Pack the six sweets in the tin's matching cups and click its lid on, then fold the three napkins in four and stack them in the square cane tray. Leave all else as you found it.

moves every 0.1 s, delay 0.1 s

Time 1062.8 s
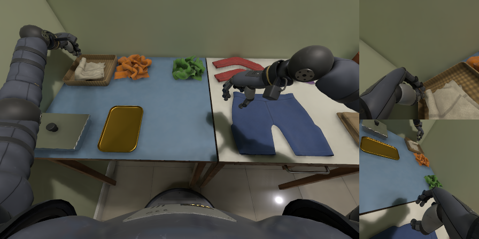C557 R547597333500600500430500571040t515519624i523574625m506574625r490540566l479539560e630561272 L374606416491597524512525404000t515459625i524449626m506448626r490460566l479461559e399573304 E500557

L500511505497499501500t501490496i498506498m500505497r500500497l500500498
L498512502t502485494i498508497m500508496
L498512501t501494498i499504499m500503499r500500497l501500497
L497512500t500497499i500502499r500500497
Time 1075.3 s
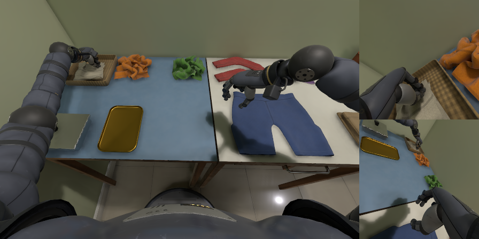C557 R547597333500600500430500571040t515519624i523574625m506574625r490540566l479539560e630561272 L391622415499597523505523403000t515457624i524452625m506451625r490458557l478459552e402583301 E500557

L504500497
L504499498
hold
Lr500499500
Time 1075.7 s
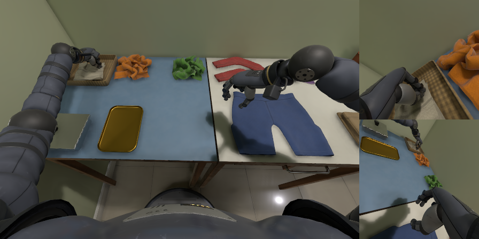C557 R547597333500600500430500571040t515519624i523574625m506574625r490540566l479539560e630561272 L393622414499597523505523403000t515457624i524452625m506451625r490458556l478458551e401584300 E500557

hold
hold
L500497500t501488495
L500493500t501497498i500498500m500497499r500501502l500501501
L500486499t500513501i501485502m500489500r500502505l501502505
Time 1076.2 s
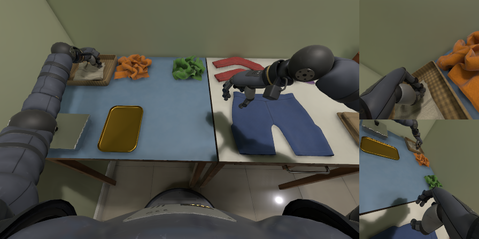C557 R547597333500600500430500571040t515519624i523574625m506574625r490540566l479539560e630561272 L393621414499597523505523403000t515457624i524451625m506450625r490457556l478459551e401584300 E500557

L500480499t500521501i501477501m501477501r500502505l500501505
L503476496499501500500t500523501i500479500m500480501r500501504l501501504
L506474492498502500500t500514500i499486499m500485500
L509475488498504500500r500500502l500500502
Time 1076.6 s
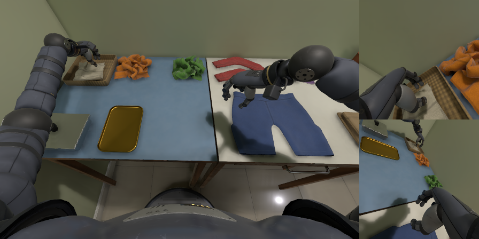C557 R547597333500600500430500571040t515519624i523574625m506574625r490540566l479539560e630561272 L395611412499598521503521402036t515479624i524428626m506428625r490459562l478460556e398582299 E500557

L511478485497505500500r500500502l500500502
L511480484496506500500r500500502
L511480485496506500500r500500502l501500502
L510483487497504500500r500500502
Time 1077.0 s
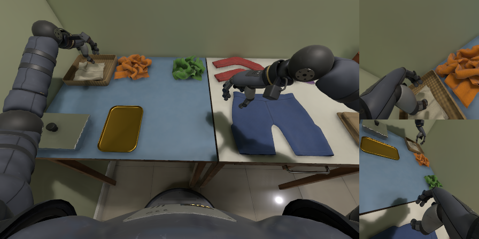C557 R547597333500600500430500571040t515519624i523574625m506574625r490540566l479539560e630561272 L400601405500599516495516402040t515481624i524426626m506426625r490459564l478461558e395581297 E500557

L508487489498503499500l501500501
L505491493498503499500r500501501
L503495496
hold
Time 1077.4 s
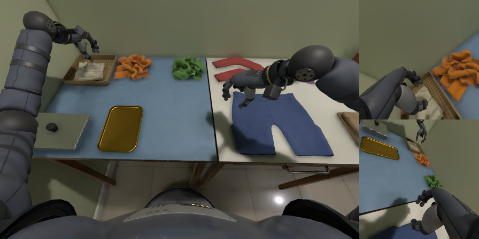C557 R547597333500600500430500571040t515519624i523574625m506574625r490540566l479539560e630561272 L402597401501599514491514401040t515481624i524426626m506426625r490460566l479461559e393580296 E500557

hold
L500499500
hold
hold
hold
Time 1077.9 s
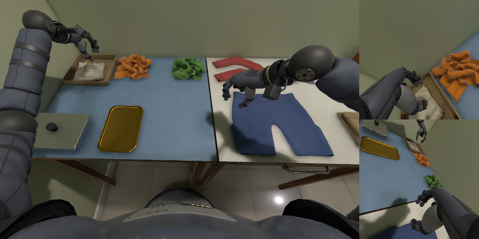C557 R547597333500600500430500571040t515519624i523574625m506574625r490540566l479539560e630561272 L402597401502599514491514401040t515481624i524426626m506426625r490460566l479461559e393580296 E500557

R497499502 L501501500500501500500t500497500i500502500
R492499505 L502501500t500493499i500504499m500502500r500500498l500500498
R485499510501500501500 L503502500499502501500t500498500i500501500m500501500r500500501l500501500
R479499514502501502500 L505503500499503501500t500502500r500500501e499497501
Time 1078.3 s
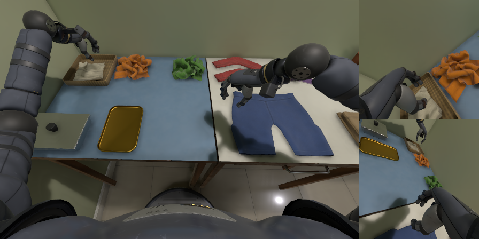C557 R543596336499600501430499571040t515519624i523574625m506574625r490540566l479539560e627563276 L403597401501599513489513401033t515476624i524429625m506427625r490460565l479461558e393580297 E500557

R474499517503501503500 L507503500499504500500r500500501l500500501
R471498520503501503500 L507503499498504500500
R469498521503501503500 L508503499498505500500
R469498521503501503500 L508504500499505500500
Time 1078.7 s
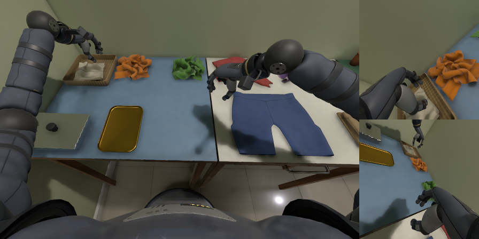C557 R531596344495600505431493572040t515519624i523574625m506574625r490540566l479539560e619567287 L406599401502599511483511402038t515480624i524427625m506427625r490460566l478461559e394579297 E500557

R470499520503501502500 L508504500499504500500
R470499520504501502500 L508503499498504501500
R470498521504501503500 L508503499498505501500
R470498521503501503500 L508503500499505500500
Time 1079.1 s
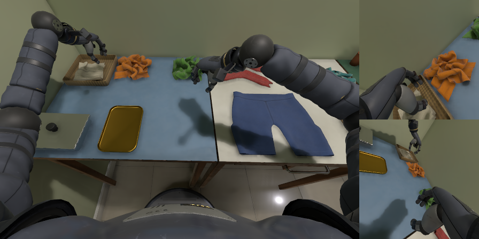C557 R517595354492599509432487573040t515519624i523574625m506574625r490540566l479539560e608570298 L410600401501600509476509403038t515480624i524427625m506427625r490460566l478461559e395579299 E500557

R469498521503501503500e475502519 L508503500499504500500
R469498520504501503500 L508503500499504500500
R470500520504501503500 L508503499498505500500
R470501521503501503500 L508503499498505500500
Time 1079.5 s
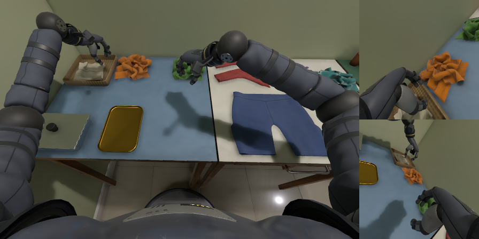C557 R503595363487598514434481573040t515519624i523574625m506574625r490540566l479539560e596572306 L414602400502600506469507405038t515480624i524427625m506427625r490460566l478461559e397579300 E500557

R471503522503501503500 L507503500499504501500
R471504522503501503500 L506504500499504501500
R472506522503501502500 L505503500499505500500
R472506522503501502500 L505503500498505500500
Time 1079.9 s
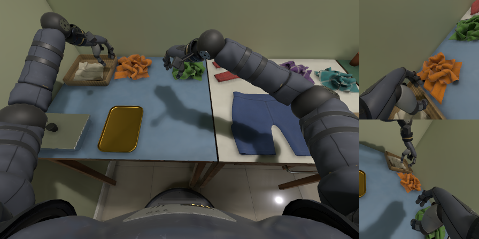C557 R490597374484597518436476573040t515519624i523574625m506574625r490540566l479539560e583574312 L416604400502600505462505407038t515480624i524427625m506427625r490460566l478461559e399579301 E500557

R472506523503501503500 L506504500498504500500
R472507523504501503500 L507505500499503500500
R472507522504501502500 L506508500499503501500
R472506522503501502500e469498506 L506510500
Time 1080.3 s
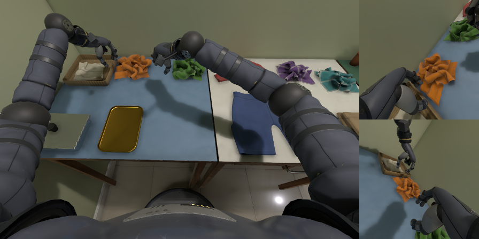C557 R477600384481596522438471572040t515519624i523574625m506574625r490540566l479539560e569575315 L419606400501600502457502410038t515480624i524427625m506427625r490460566l478461559e400579302 E500557

R472506523503501503500e469496505 L505511500499502500500
R472507523503501503500 L504511500499503500500
R472508523504501503500 L504512501499503501500
R473510522504501503500 L503512501499502501500
